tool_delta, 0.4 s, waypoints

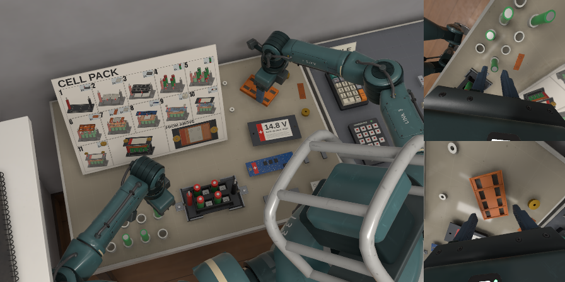R 188 1303 814, 0 100 0, 58 0 81, 78. L -122 1251 431, 0 100 -1, -71 1 70, 30. Base. Camera 2144, 1 90 44, 100 -2 0

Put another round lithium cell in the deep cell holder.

L500502531 B500500500
